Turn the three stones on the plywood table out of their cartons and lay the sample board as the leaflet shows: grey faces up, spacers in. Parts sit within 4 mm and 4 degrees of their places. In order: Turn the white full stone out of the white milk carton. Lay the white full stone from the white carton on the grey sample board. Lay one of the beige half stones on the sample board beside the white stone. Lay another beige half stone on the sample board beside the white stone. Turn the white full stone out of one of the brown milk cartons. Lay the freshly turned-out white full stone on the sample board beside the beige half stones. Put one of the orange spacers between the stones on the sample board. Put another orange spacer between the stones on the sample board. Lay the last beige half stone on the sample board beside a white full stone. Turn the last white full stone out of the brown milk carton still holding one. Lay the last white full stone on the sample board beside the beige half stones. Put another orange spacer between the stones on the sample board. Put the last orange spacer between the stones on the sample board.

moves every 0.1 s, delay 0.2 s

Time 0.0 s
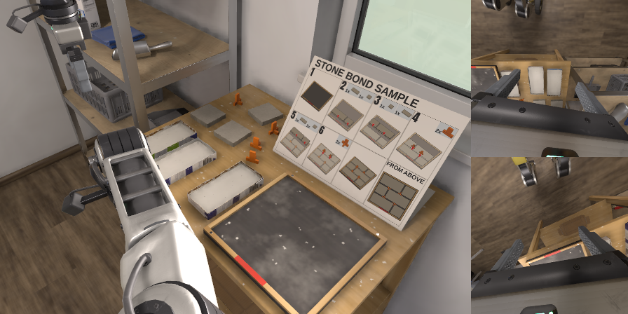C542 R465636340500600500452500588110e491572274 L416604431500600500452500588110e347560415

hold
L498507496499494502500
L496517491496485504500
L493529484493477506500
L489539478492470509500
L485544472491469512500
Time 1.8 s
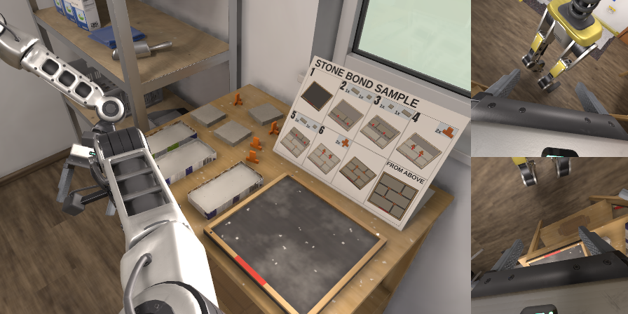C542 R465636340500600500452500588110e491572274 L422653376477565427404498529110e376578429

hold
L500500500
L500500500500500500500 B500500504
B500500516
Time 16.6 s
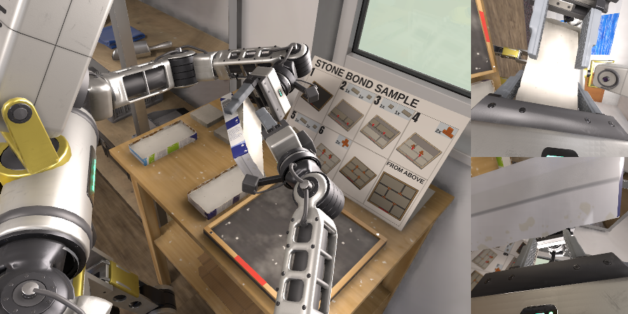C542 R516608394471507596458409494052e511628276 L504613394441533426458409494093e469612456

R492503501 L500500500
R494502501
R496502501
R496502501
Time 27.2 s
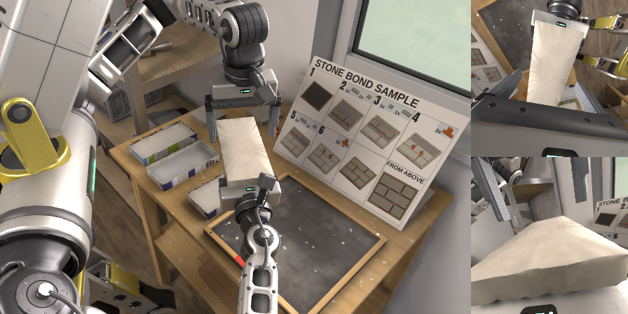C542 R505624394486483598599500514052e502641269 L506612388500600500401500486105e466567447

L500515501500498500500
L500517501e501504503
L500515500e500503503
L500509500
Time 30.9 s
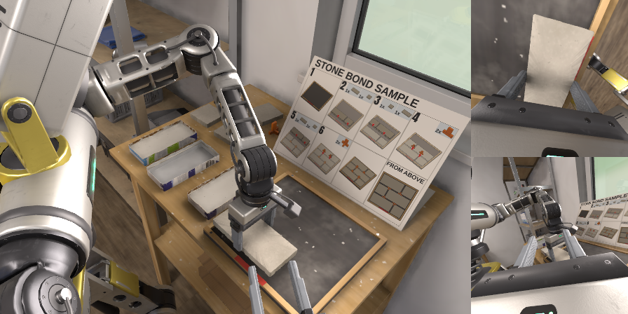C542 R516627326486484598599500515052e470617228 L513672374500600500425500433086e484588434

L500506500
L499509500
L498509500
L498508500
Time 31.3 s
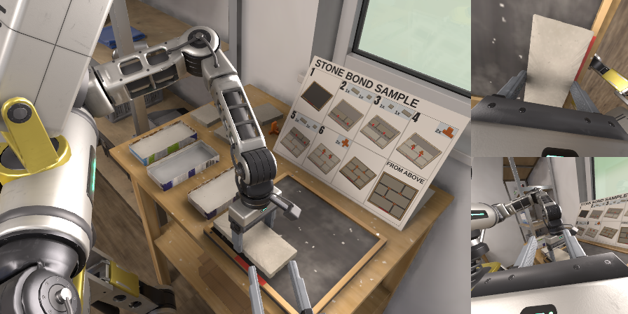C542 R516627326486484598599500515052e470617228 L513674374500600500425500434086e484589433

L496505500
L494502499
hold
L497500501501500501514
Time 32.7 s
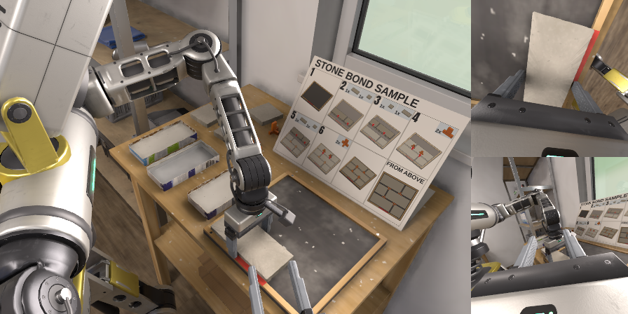C542 R516627326486484598599500515052e470617228 L510678374500600500425500434094e484591433

R478522495 L500481502500499500500
R468532493 L501481510500497499500
R463538492 L503486521500494499500
R467534492 L506492537500489497500
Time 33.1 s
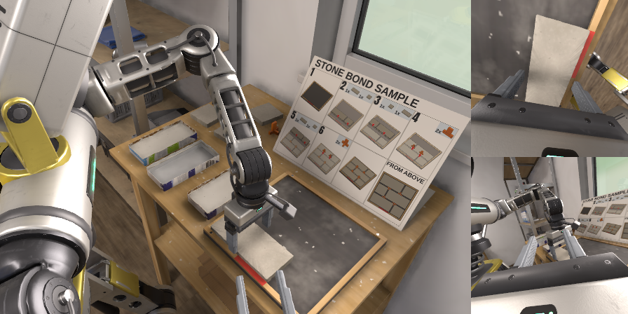C542 R509634325486484598599500515052e468615227 L511673375501600500426500433094e484589434

R475524494 L508497550499485496508
R487512498 L509499558499483496500
R496504500 L510499562499481495500e469498536
L510499563500481495500
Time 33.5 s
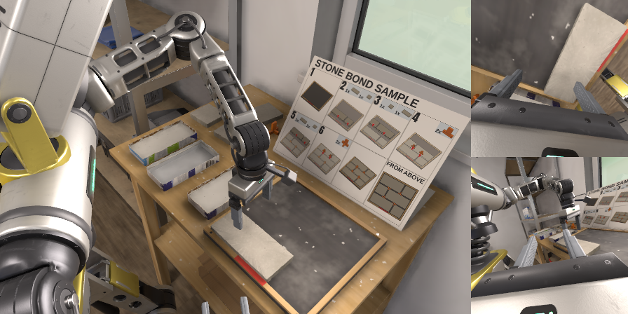C542 R497647322486483598599500514052e465613225 L513669393506600499440503420102e476586446

L509499563500481495500
L509499563499481495500
L510498563499481495500
L510499563500481495500e471513520
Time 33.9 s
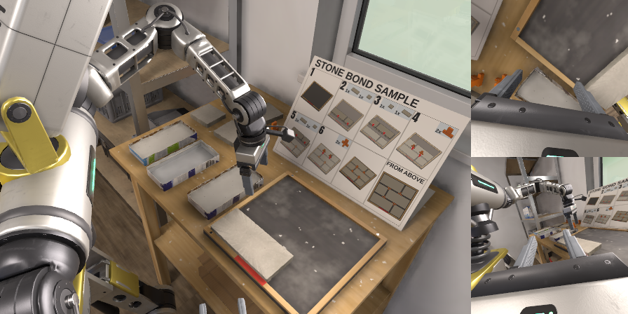C542 R496647322486484598599500515052e465613225 L517669421513599501466506406102e461587462

L510499564500481495500
L509499564500481495500
L509499563500482495500
L510499563500482495500
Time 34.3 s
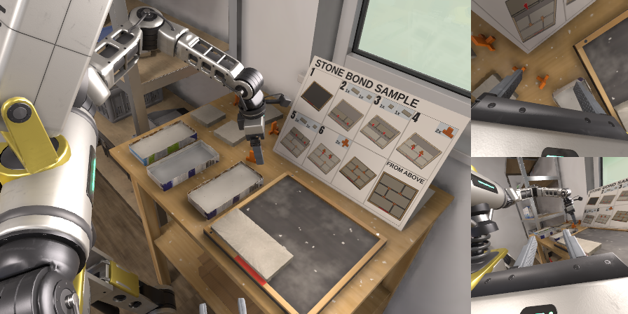C542 R496647322486484598599500515052e465613225 L521668449520598505496506400102e448592471

L510498564500481495500
L509498563500481495500e498503501
L509499563500481494500e504502499
L510499563500481494500
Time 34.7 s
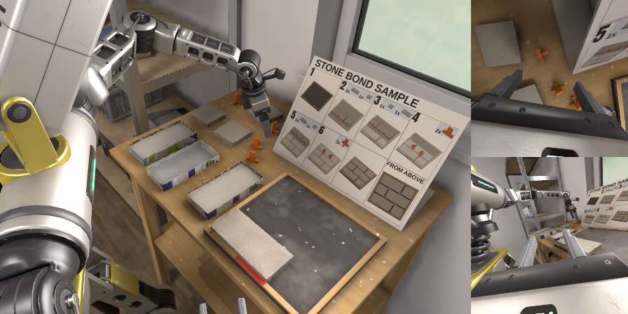C542 R496647322486484598599500515052e465613225 L525668478525596511525504403102e442595474

L509501560499482495500
L507508542500488496500
L504516522501493498500
L502512508
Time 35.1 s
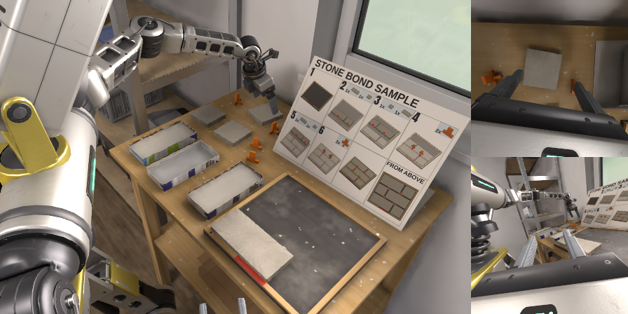C542 R496647322486484598599500515052e465613225 L528669506529594517551500414102e447599472

L501504502
hold
hold
hold
L502508500
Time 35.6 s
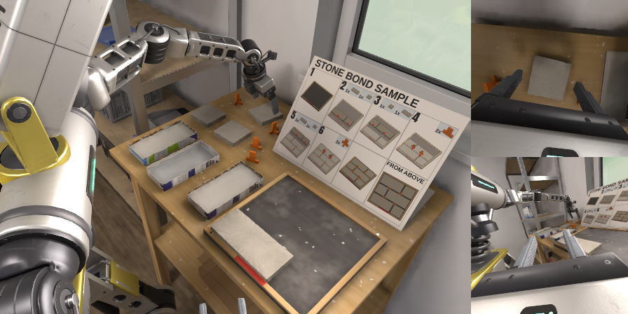C542 R496647322486484598599500515052e465613225 L529672508529594519554500416102e449601471

L503515500
L502518500
L501516500
L500510500
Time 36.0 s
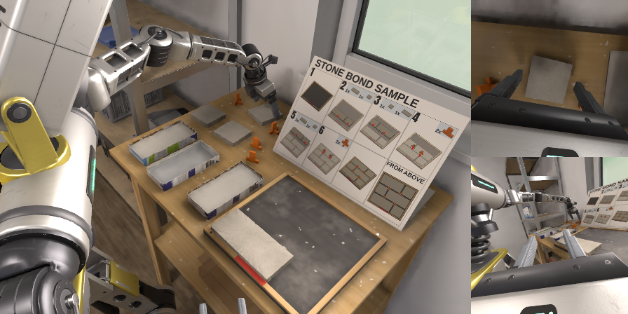C542 R496647322486484598599500515052e465613225 L530678508529594519553500415102e451604470

hold
hold
hold
L500500500500501500469
hold
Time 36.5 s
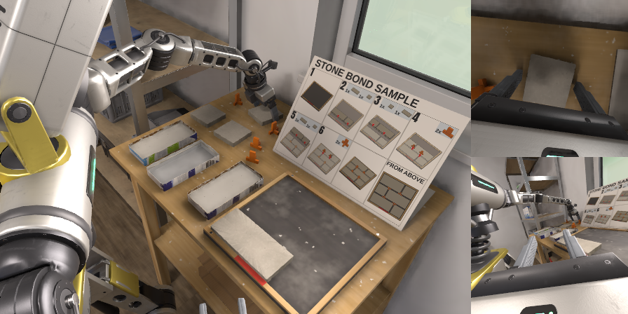C542 R496647322486484598599500515052e465613225 L530680508529594519554500416102e452605470

hold
hold
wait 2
L500487500
L498474498
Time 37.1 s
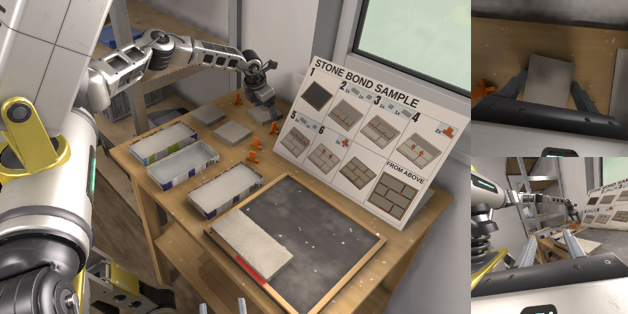C542 R496647322486484598599500515052e465613225 L530680508529594518553500415086e452605470

L488469488
L476474476
L473480462498502498500
L477485450496505497500
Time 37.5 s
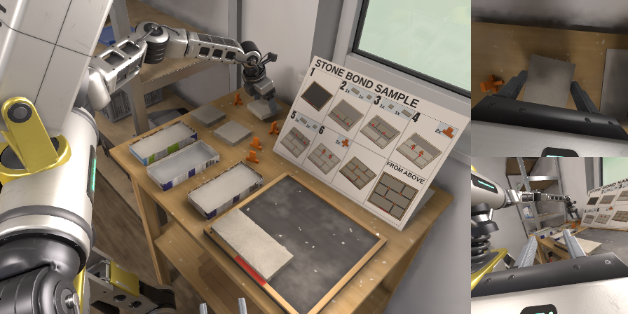C542 R496647322486484598599500515052e465613225 L526670504529594519553501415086e441598474

L488488442495509496500
L501490438495512494500e487496502
L508492437494513493500
L511493436494514493500
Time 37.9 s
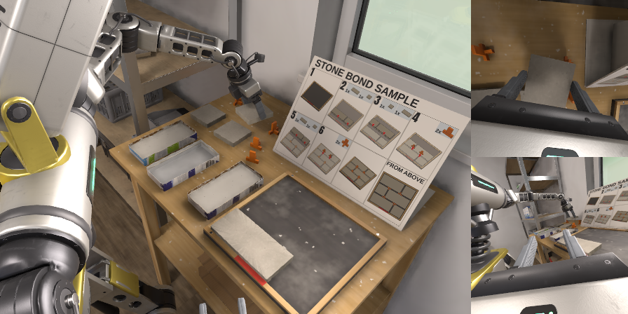C542 R496647322485484598599500515052e465613225 L518664485535593512546495411086e429597477

L511496437496516493500
L509499437498517494500
L506502437500517496500e520495495
L505504437502518496500e525494493
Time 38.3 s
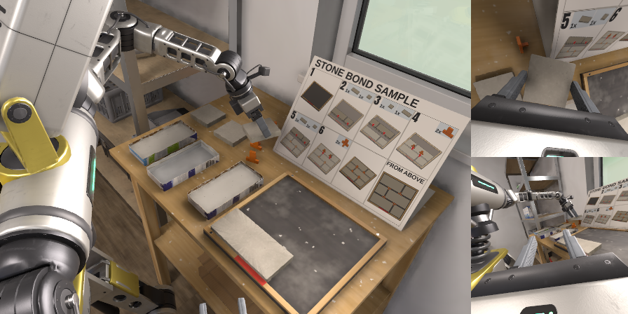C542 R496647322486484598599500515052e465613225 L523662458545589498525485404086e430596477

L503506438504519497500e530496490
L501508439505520498500e535496486
L500508439506520497500e537496483
L498509439507520498500e539497479
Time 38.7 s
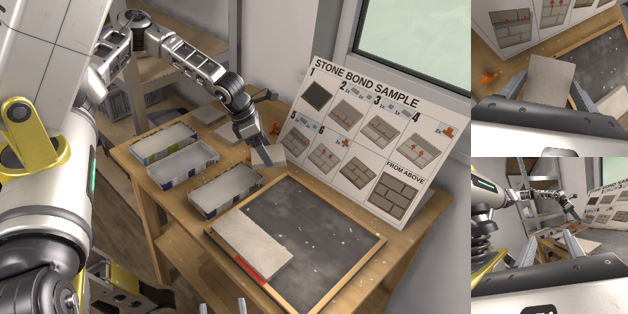C542 R496647322486484598599500515052e465613225 L525664430548587488497487401086e441594474

L497507439507520499500e540496475
L496504439506520500500e540494470
L495499439505519501500
L493496440505519503500
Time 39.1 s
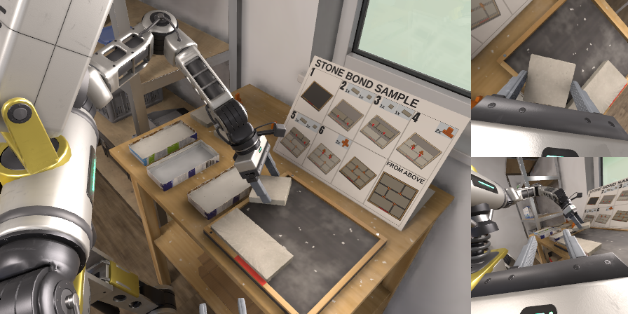C542 R496647322486484598599500515052e465613225 L525667402545587482466498406086e459592465

L491491441504518505500
L491487441503518506500e528489458
L500488442503516505500e527492454
L511493444502513505500e526502451
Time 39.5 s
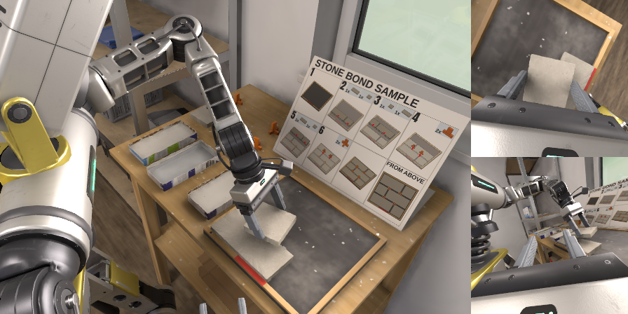C542 R496647322486484598599500515052e465613225 L522666375535591477441502420086e475589449

L527503455501508504500
L539511467500504501500
L532518481
L518520492
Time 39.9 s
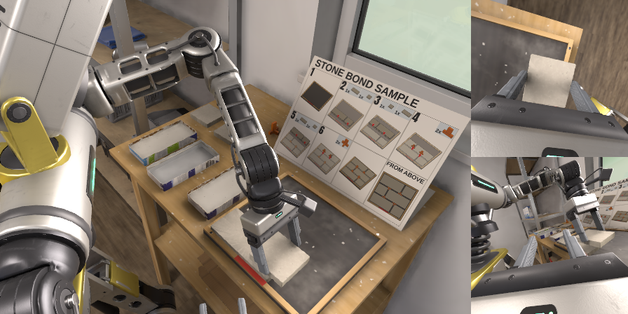C542 R496647322486484598599500515052e465613225 L528664352523594475426500433086e486590428

L507513499
hold
hold
L501500501
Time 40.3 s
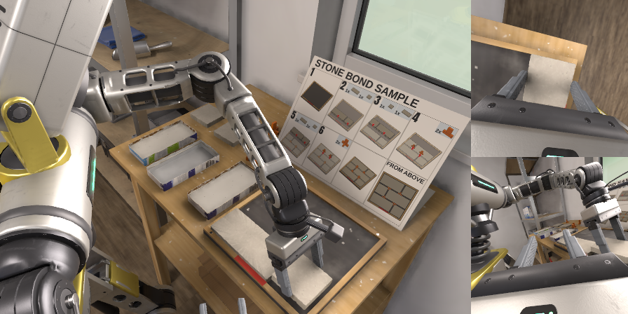C542 R496647322486484598599500515052e465613225 L537671346523594474425500434086e490597420

hold
hold
hold
L500501501
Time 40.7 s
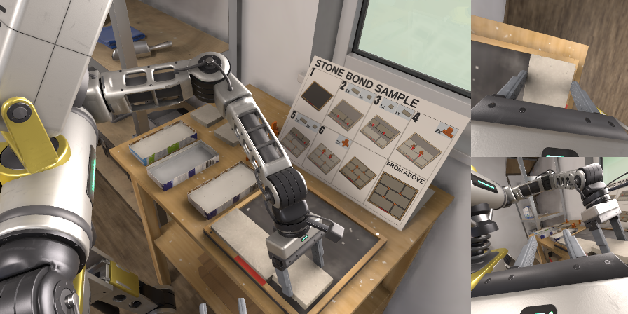C542 R496647322486484598599500515052e465613225 L537671346523594474425500434086e490597420

L500504501
L500507501
L500509500
L500510499
L499509498
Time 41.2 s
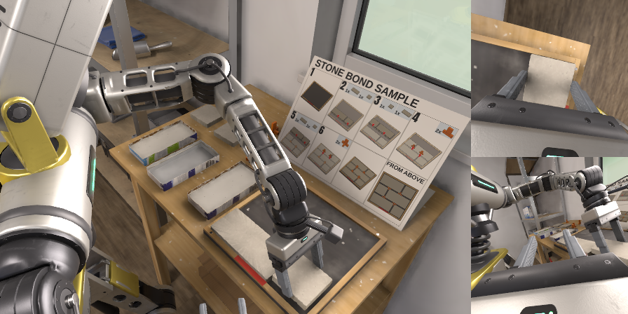C542 R496647322486484598599500515052e465613225 L537673347523594474425500434086e490598420

L499505496
L499502494
hold
L500500498500500500514
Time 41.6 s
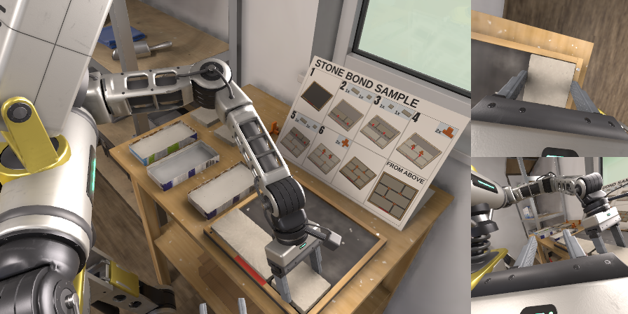C542 R496647322486484598599500515052e465613225 L537677346523594474425500434086e490601418

L500500499500500500509
hold
L500501500
hold
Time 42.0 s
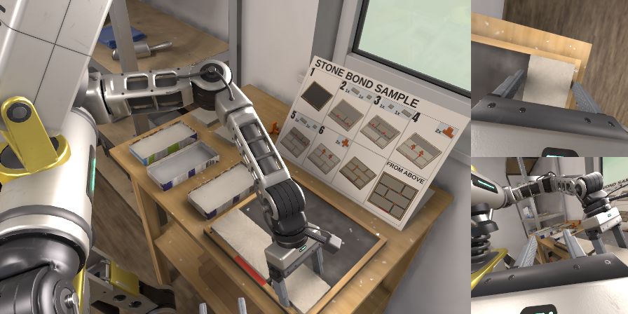C542 R496647322486484598599500515052e465613225 L537677345523594474425500434095e490601417

hold
hold
L500491500
L500482501
L498481508501502500500
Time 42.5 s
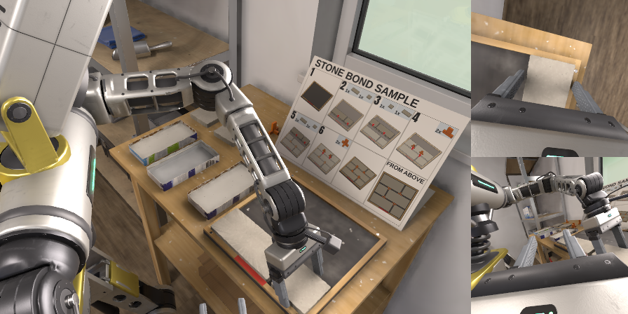C542 R496647322486484598599500515052e465613225 L537676344523594475425500434095e490600417

L495485518501505500500
L492491532502510500500
L489497544504514500511
L486500552505517500500
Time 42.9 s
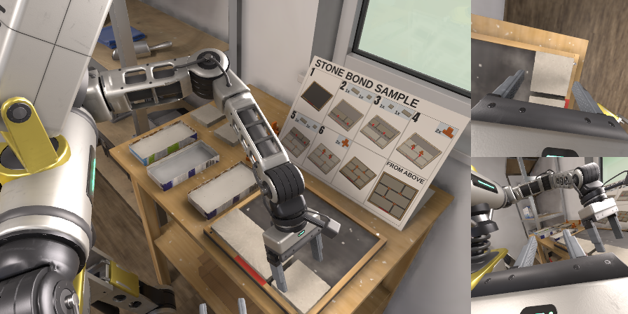C542 R496647322486484598599500515052e465613225 L535669350522594475422501438095e489596422

L484500557505518500500e478495545
L484500559505518501500e475495543
L485500559505519501500e473498540
L485500559505519500500e471499537
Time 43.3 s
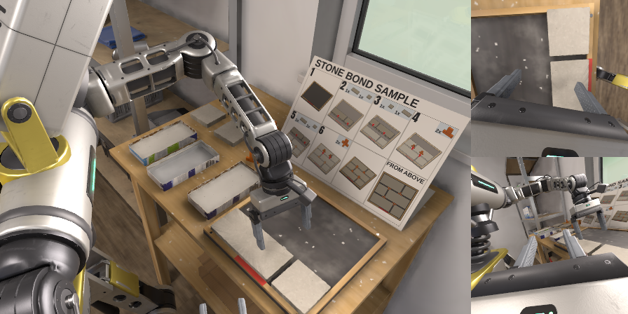C542 R496647322486484598599500515052e465613225 L528669377515596477407506464106e479594445

L485500559505518500500
L485500559505518500500
L484500559505519501500
L485500559505519501500
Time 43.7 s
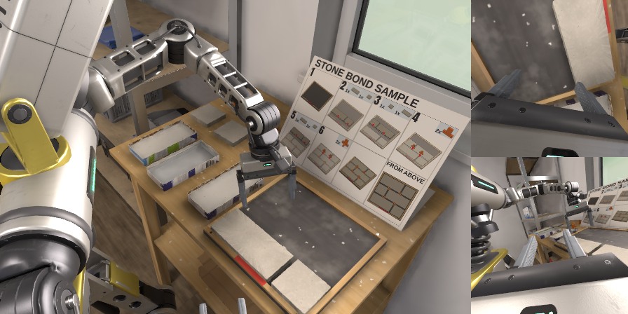C542 R496647322486484598599500515052e465613225 L521669403509598480401508492106e464594461

L486499559506519500500
L485500560506519500500e469499518
L485500560505518500500e470498515
R500500500 L485500559505518500500
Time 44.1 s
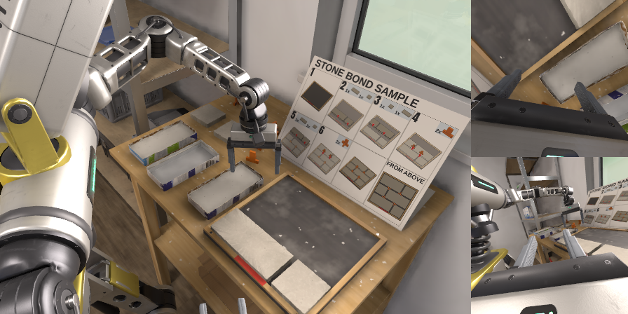C542 R496647322486484598599500515052e465613225 L514669426504599486402507518106e454596468

L485500559505519500500
L486499560506519500500
L486499560506519500500
L486500558505519500500
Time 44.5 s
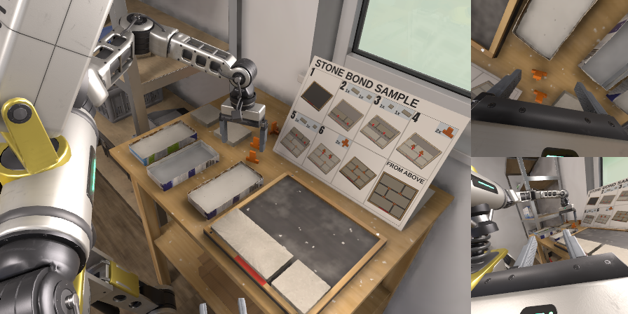C542 R496647322486484598599500515052e465613225 L507668453501600492411505545106e440596474

L486502555505517500500
L491509539504512500500e491502502
L496516520502506500500e500501500
L499513507501503500500
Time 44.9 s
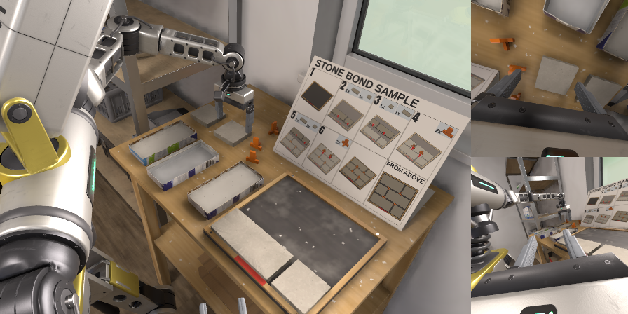C542 R496647322486484598599500515052e465613225 L501669478500600499426501567106e431599477

L500504502501501500500
hold
hold
hold
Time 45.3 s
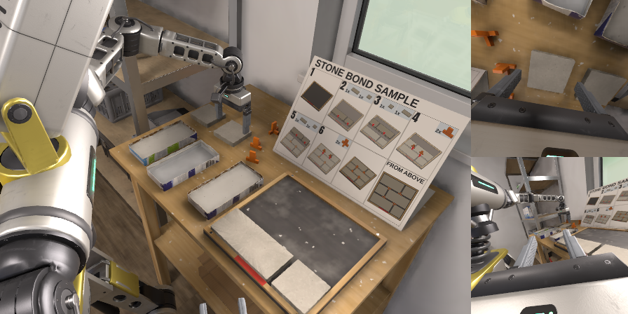C542 R496647322486484598599500515052e465613225 L500673481500600500429500570106e431599477

L500507500
L501515500500501500500
L501518500
L500516500
L500509500
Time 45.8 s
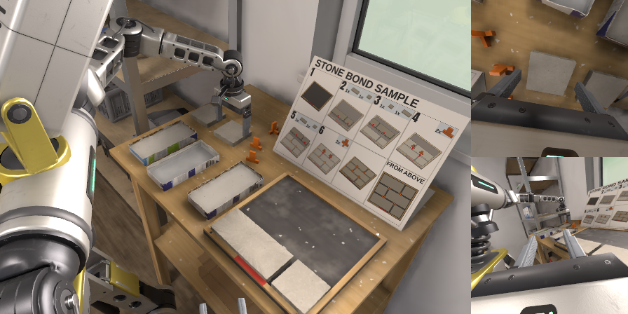C542 R496647322486484598599500515052e465613225 L501676481500600500429500570106e432600477

L500503500
L500500500
L500500500500500500469
hold
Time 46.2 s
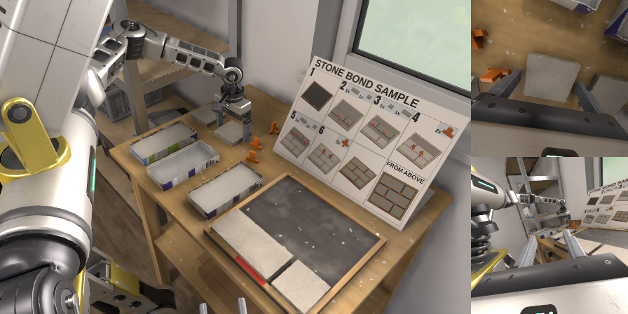C542 R496647322486484598599500515052e465613225 L501681481500600500429500571106e433601477

hold
L500500500
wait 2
L500486500
L501472497
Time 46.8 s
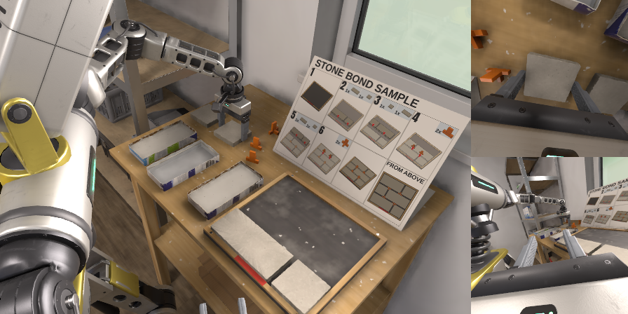C542 R496647322486484598599500515052e465613225 L501681481500600500429500571090e433601477

L505469480
L510475460
L514480447500501500500
L515484441500502500500e522487493
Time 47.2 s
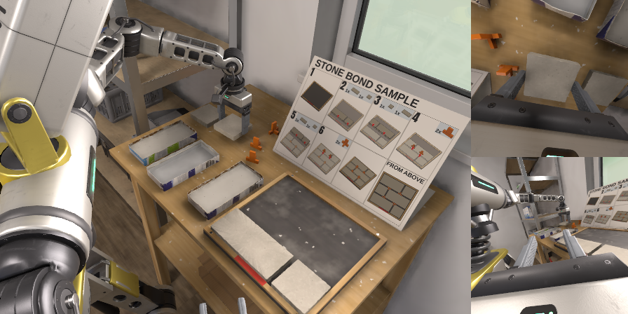C542 R496647322486484598599500515052e465613225 L501672477500600500429500570090e431599477

L515488439
L515491438499501500500
L515495437499502500500
L515498437
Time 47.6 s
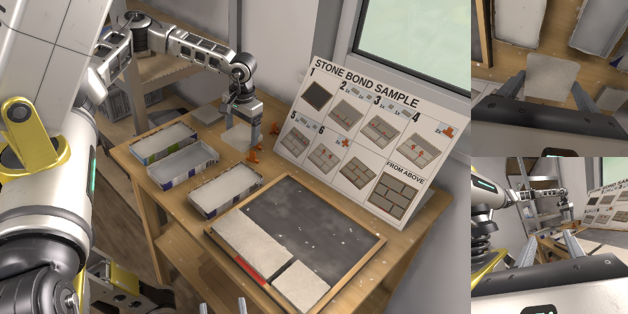C542 R496647322486484598599500515052e465613225 L509664449500600501430500572090e445594472

L515501437500502500500e541493474
L515504438e541494470
L515506438499501500500e540500467
L514509441499501500500e537504465
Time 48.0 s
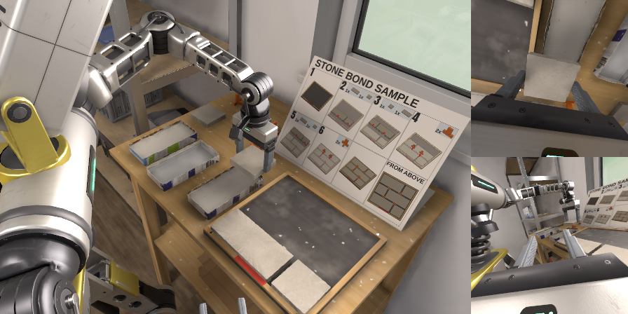C542 R496647322486484598599500515052e465613225 L516664421500600501432499574090e463591461

L510515458e526507473
L506519478e515510484
L502513493e505506495
hold
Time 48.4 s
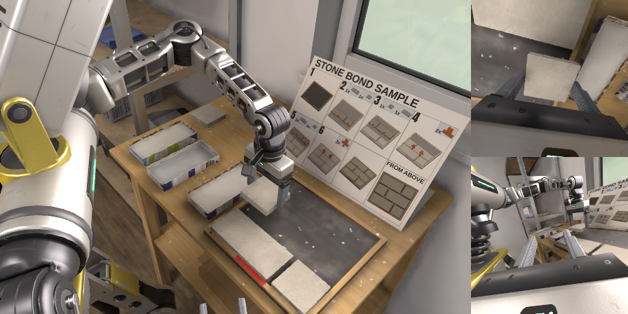C542 R496647322486484598599500515052e465613225 L521670399500600500433499574090e475594449

L500499500500501500500
hold
hold
hold
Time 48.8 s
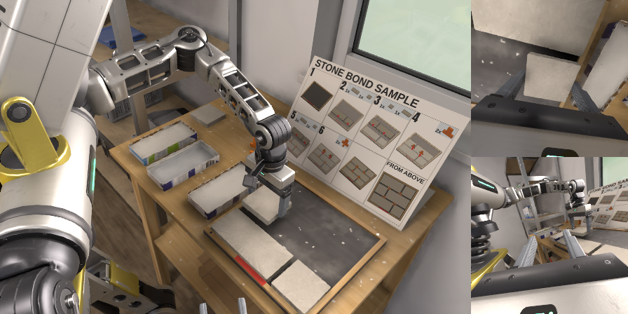C542 R496647322486484598599500515052e465613225 L522672398500600500433500575090e476595449

L500501501
L499503501
L499506500
L499509500
L500510500
